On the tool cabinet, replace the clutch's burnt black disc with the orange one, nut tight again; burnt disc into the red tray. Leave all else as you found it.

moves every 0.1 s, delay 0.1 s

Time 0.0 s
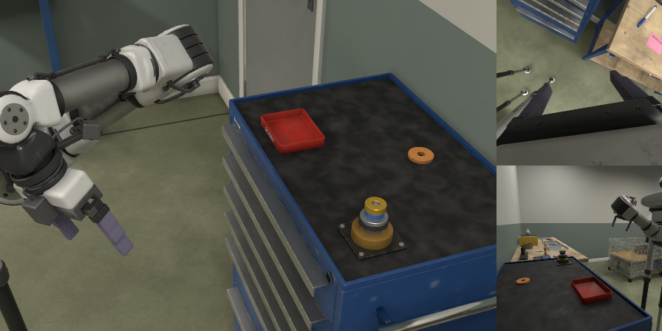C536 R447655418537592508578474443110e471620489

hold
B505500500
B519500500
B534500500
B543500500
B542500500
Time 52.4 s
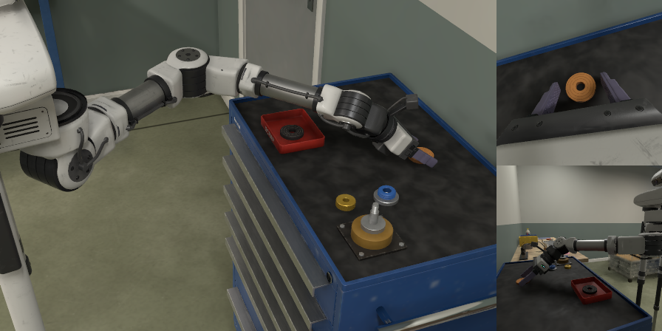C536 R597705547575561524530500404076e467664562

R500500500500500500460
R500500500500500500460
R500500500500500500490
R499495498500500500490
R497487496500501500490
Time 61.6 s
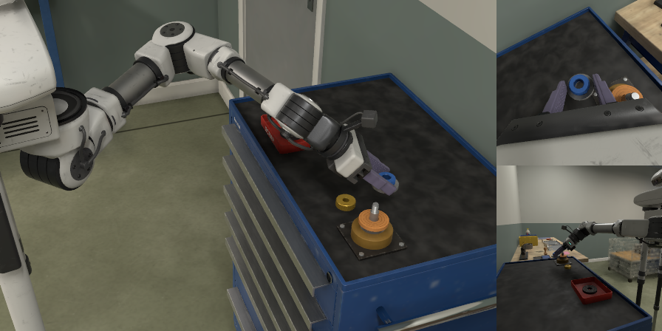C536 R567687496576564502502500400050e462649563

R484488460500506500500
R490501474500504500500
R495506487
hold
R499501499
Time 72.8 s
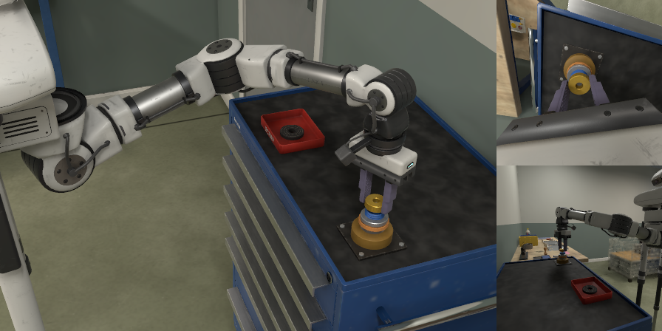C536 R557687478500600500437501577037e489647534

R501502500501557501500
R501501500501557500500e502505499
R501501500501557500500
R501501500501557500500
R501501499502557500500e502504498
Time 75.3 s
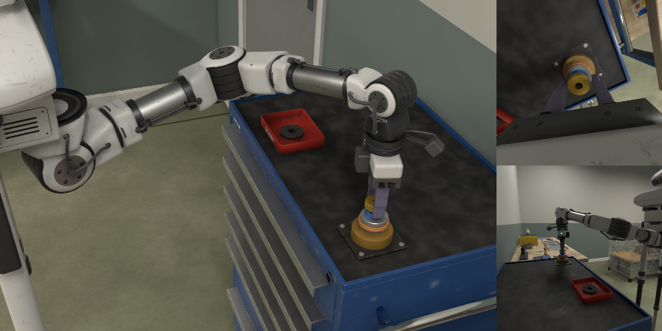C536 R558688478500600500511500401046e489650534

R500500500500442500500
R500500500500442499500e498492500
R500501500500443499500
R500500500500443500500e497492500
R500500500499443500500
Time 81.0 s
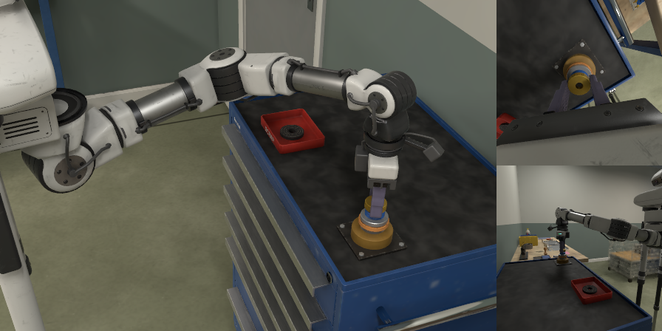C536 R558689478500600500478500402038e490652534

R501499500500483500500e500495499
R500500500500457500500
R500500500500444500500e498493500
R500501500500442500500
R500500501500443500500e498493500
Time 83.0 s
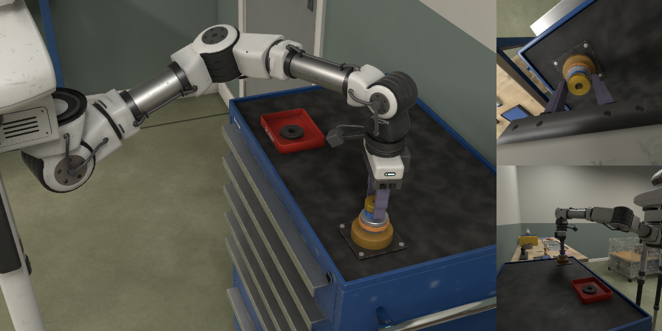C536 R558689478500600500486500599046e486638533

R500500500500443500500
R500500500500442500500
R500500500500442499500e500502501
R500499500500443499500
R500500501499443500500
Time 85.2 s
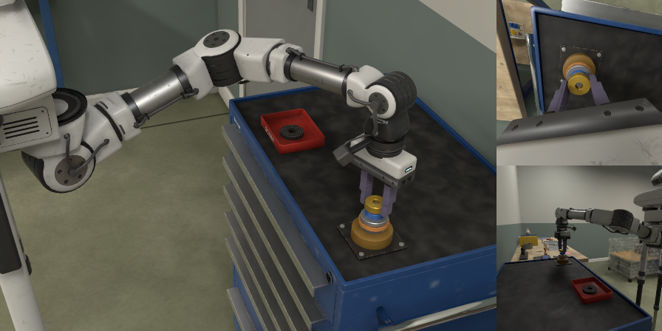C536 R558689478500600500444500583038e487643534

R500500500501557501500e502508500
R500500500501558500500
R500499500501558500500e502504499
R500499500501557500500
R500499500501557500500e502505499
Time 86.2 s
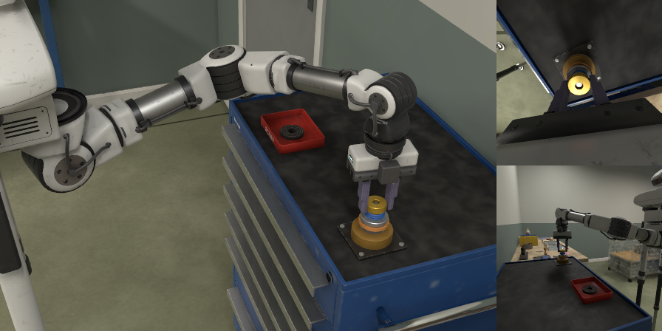C536 R558689478500600500600500507038e490650534

R501499500500557500500e502504499
R501499500501558500500
R501499500501558500500e500499499
R501499500501557501500e498491499
R501499500501557501500e498491499
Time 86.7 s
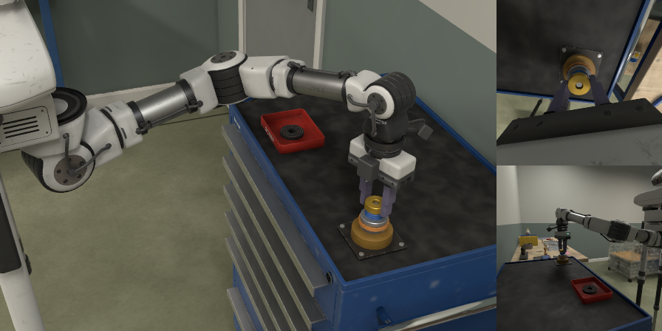C536 R557689478500600500556500417038e490653534

R501499500501557500500
R501499500501554500510e501502499
R501499500501537500509
hold
R501499500500483499500
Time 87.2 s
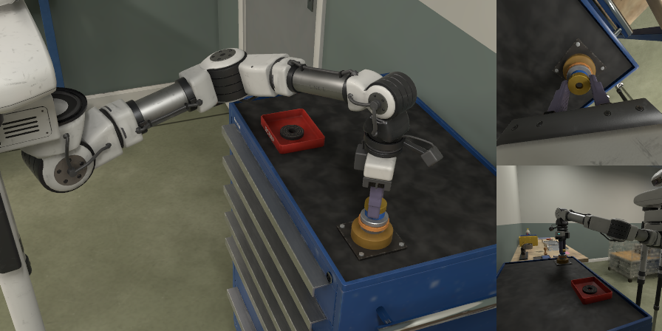C536 R557689478500600500468500405038e490652534

R500500500500457500500e499496500
R500500500500445500500
R500500500500443500500e498493500
R500501500500443500500
R500500500500442499500e498493500
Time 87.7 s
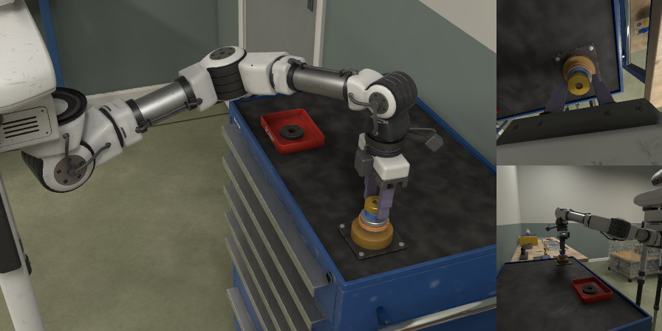C536 R558689478500600500535500406047e490650534

R500500500500442499500
R499500501500443500500e498492500
R500501500499443500500
R500500500499443499500e498491500
R500500500500443500500
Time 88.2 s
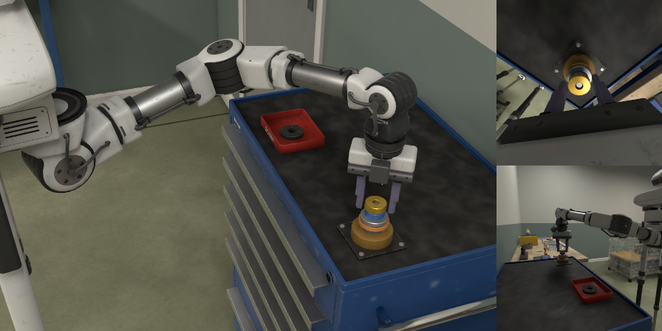C536 R558689478500600500599500483047e489647534

R500499500500442500500e498491498
R500500499500442500500
R500500500500443500500e497490499
R500500500500443500500
R500500501500443499500e497490499
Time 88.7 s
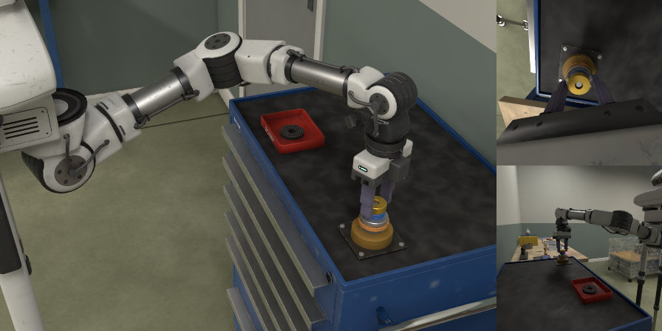C536 R558689478500600500564500577047e488642533

R500501500500443499500
R499501500500442500500e495489499
R500500500499442500500
R500499500500443499500e499500501
R500500500500443499500
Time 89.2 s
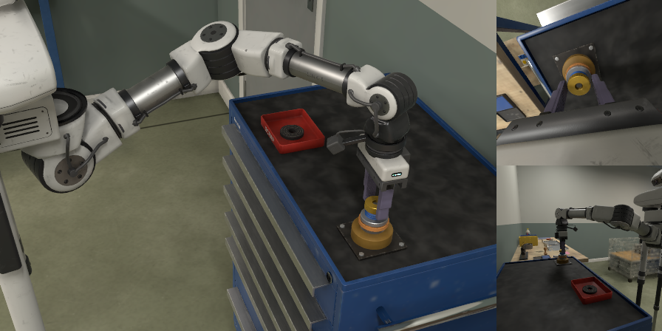C536 R558689478500600500465500594047e486637533

R500500500500443500500
R500500500499443500500e501503501
R500500500500443499500
R500501501500442499500
R500500500500446500480e497490497
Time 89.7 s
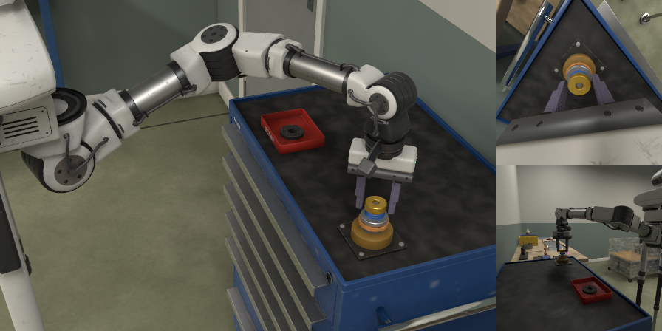C536 R558689478500600500401500517047e486638533

R500499500500463500500
R500499500500482500500
R500500500500494500500
hold
hold
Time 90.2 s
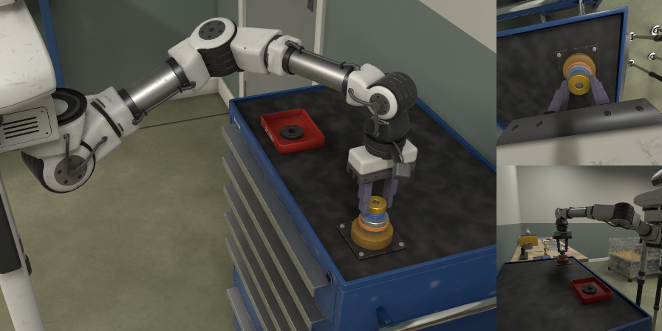C536 R558689478500600500408500461038e486635532

hold
hold
R500501500500523500500
R500500500500546500500e502508503
R500500500500557500500
R500500500500558500500e502509503
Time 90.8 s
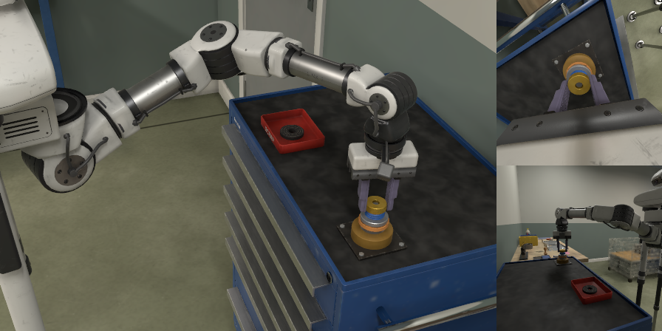C536 R558689478500600500400500503038e486637533

R500500500500557501500
R500500500500557501500e503509501
R500500500500557501500
R500500500500558501500e502509501
R500500500501558501500
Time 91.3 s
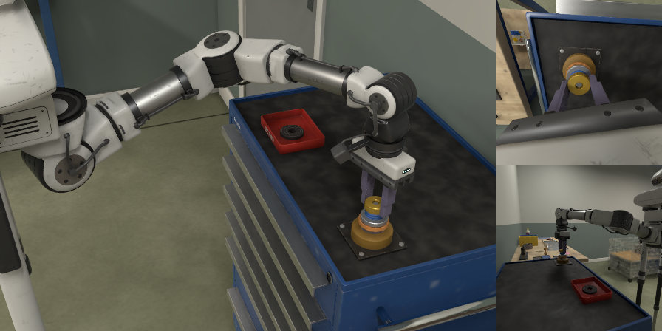C536 R558689478500600500452500588037e487643534

R500500500501557500500e502506500
R500500500501557500500
R500500500501558500500e502506500
R500500500501558500500
R500500500501557501500e502506499
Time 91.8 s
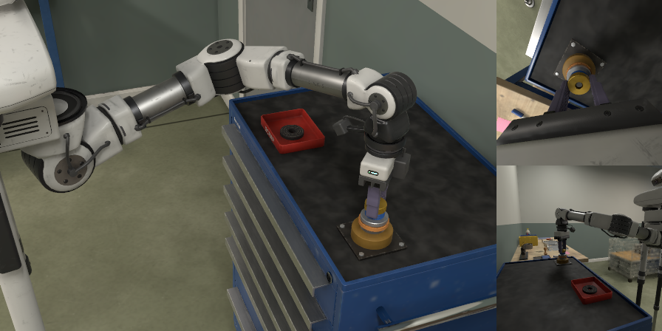C536 R558689478500600500553500585037e489647534

R500500500501557500500
R500500500501557500500e501504500
R500500501500558500500
R500500501500558500500e501503500
R501500501500557500500
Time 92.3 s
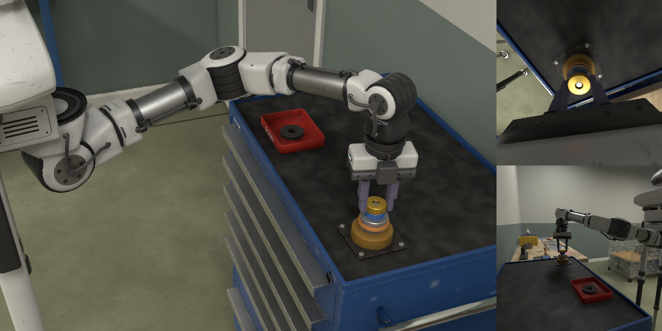C536 R558689478500600500600500497037e490650534

R501499500501557500500
R501499500501557500500e501503499
R501499500501558500500
R501500500501558501500e499495499
R501500500501557501500e498489499
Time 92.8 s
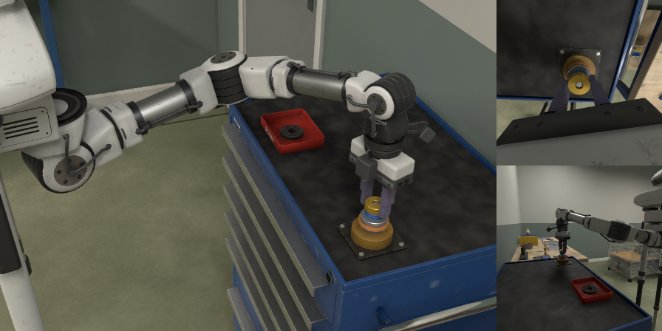C536 R557689478500600500548500412037e490653534

R501500500501557501500
R501500500501554500510e501500499
R501499500501537500509
hold
R501499500501483500500
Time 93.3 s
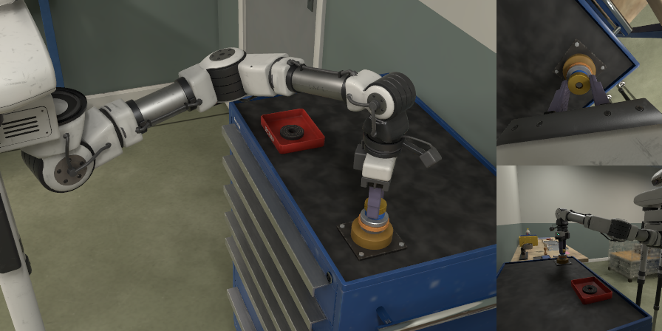C536 R557690478500600499466499406037e489652535

R501500500501457500500e500495498
R500500500500445500500
R500500500500443500500e498494500
R500501500500443500500
R500500500500442499500e498492500
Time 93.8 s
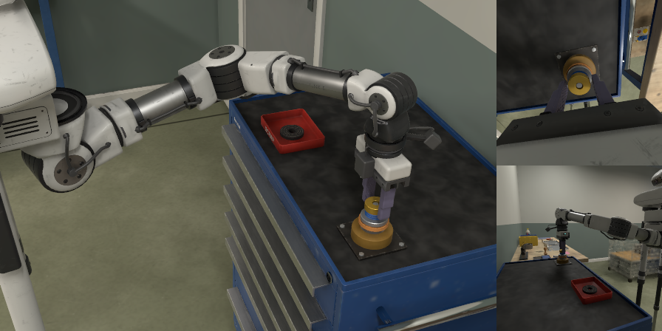C536 R558689478500600500545500410046e489650534

R500500500500442499500
R500500500500443500500e497492500
R500500499499443500500
R500500500500443499500e497491500
R500500500500443499500
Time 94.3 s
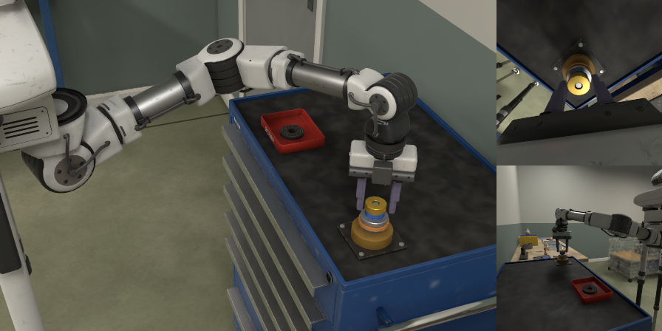C536 R558689478500600500600500494046e489646534

R500500500500443500500e498492499
R500500500499442500500
R500500500500442500500e497489498
R499501500500443500500
R500500500500443499500e497491499
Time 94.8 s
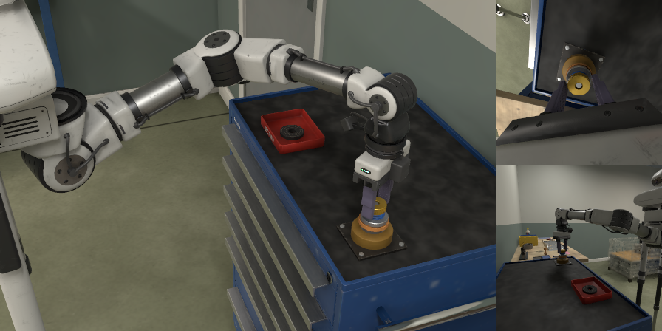C536 R558689478500600500555500583046e487642534

R500500501500443499500e497490499
R500500501499443500500
R500500500499442500500
R500500500500442500500e500501500
R500500500500443499500
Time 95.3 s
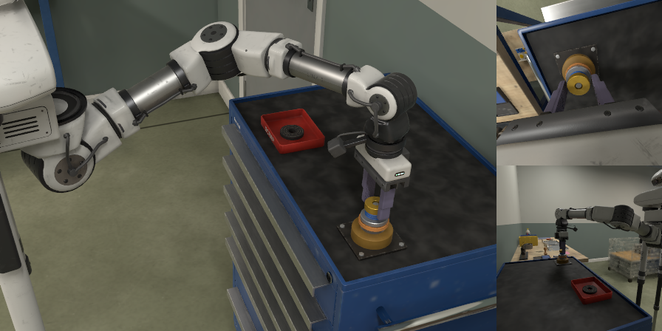C536 R558689478500600500455500589046e486638533

R500500500500443499500
R500500500500443500500e500501500
R500499499500443500500
R500500500500443500500
R500500500500446499481e497490498
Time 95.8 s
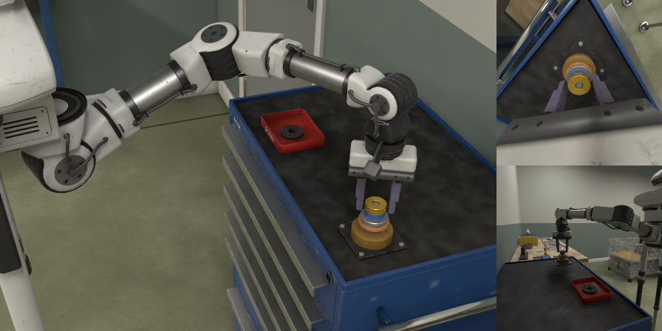C536 R558689478500600500400500507046e486638533

R500500500500462499500
R500500500500481500500
hold
hold
hold
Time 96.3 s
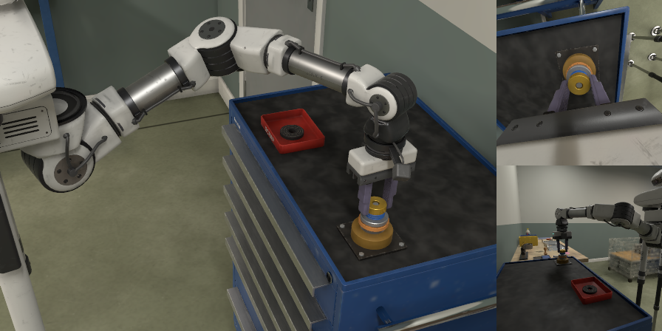C536 R558689478500600500408500461038e485635532

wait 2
R500500500500523500500
R500500500500547500500e502508503
R500500500500557500500
R500500500500557501500e503510502
R500500500500557501500
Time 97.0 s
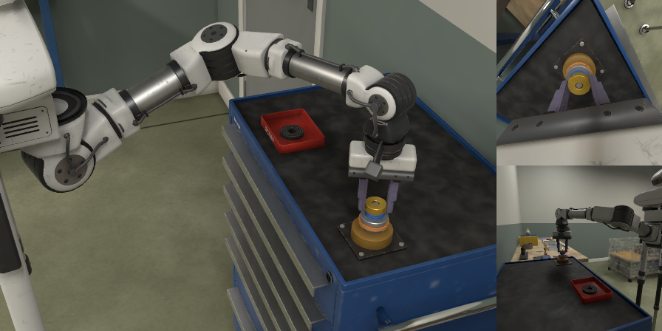C536 R558689478500600500403500524038e486638533

R500500500500557501500e503510501
R500500500500557501500
R500500500501558501500e503507499
R500500500501558501500
R500500500501557501500e502505499
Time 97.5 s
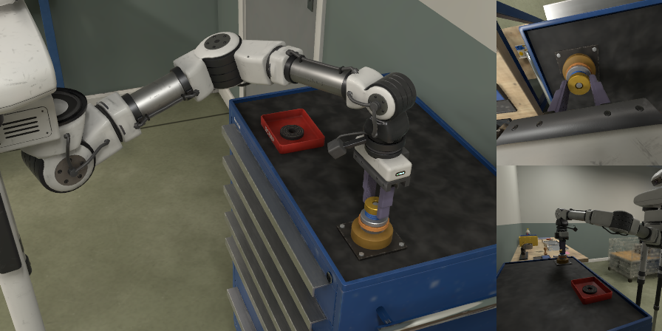C536 R558690478500600499472501596038e487644534

R500500500501557501500
R500500500501558500500
R500500500501558500500e502507500
R500500500501557500500
R500499500501557500500e502505499
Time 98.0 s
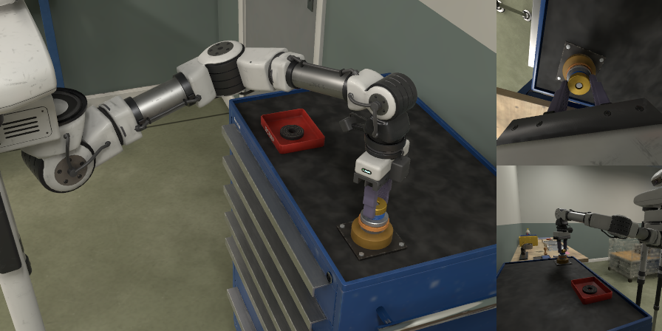C536 R558690478500600499569501572038e489648534

R500499500501558500500e501503499
R500499500501558500500
R501499500501557500500e500503500
R501499500500557500500
R501500500500558500500
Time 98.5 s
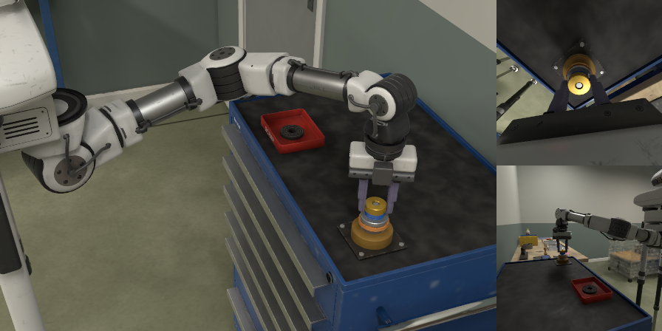C536 R558690478500600500597501477038e490650534

R501500500500559500500e500504501
R501500500500484500500
R500500500500459500500
hold
hold
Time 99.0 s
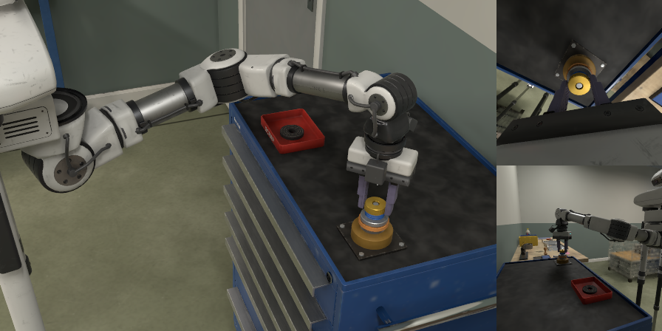C536 R558690478500600500592500461038e490652534

hold
R500500500500500500512
hold
hold
hold
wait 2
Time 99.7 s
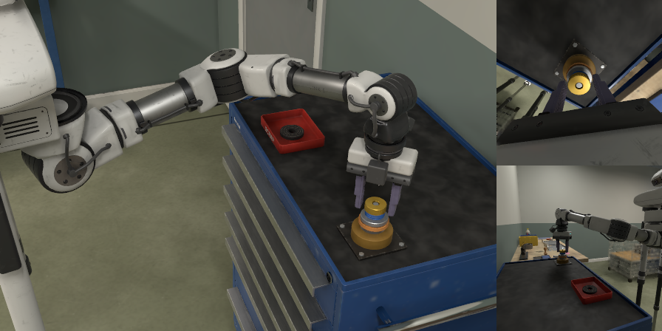C536 R558690478500600500592500462050e490652534

R500498500
R500490500
R498483500500506496500
R493480500501520487500e485490519
R489481501502532479530e476492532
R487483501505537476500
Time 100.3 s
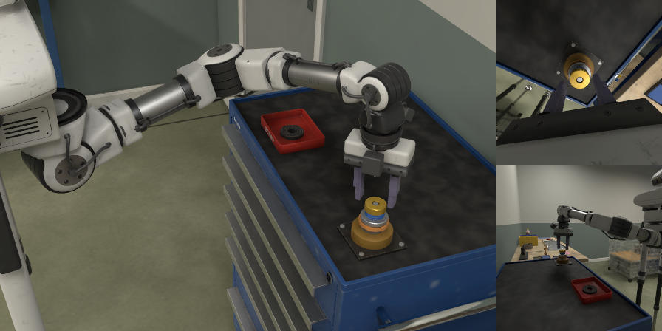C536 R556684478508600500587493451050e487649537

R486486500508537476500
R486488500512536476500
R486487500515534475500e472499528
R485486500517532475500e470496526
R484487500518529477500
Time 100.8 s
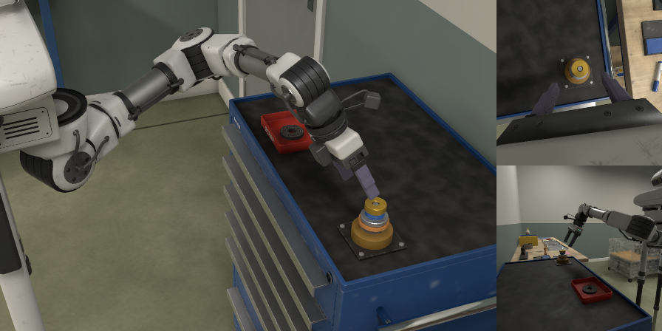C536 R550676479551586498530480407080e473649554

R485490501516522482500
R489493501511514488500
R494496500505506495500
hold
hold
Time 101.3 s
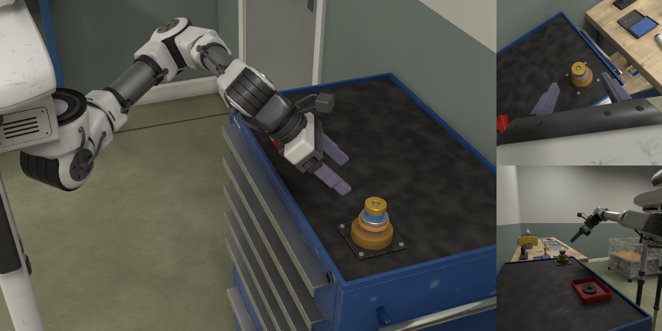C536 R543671479572569495493500400080e462648562

hold
hold
hold
hold
hold
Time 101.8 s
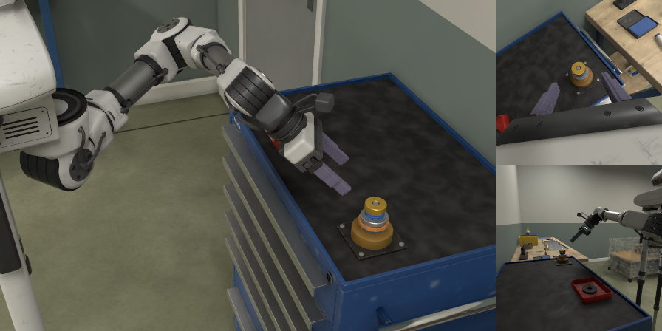C536 R543671479572570495493500400080e463647562

hold
hold
hold
hold
hold
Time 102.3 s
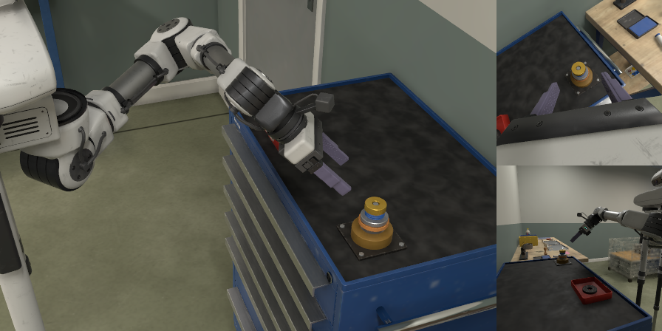C536 R543671479571570495493500400080e463648562

done
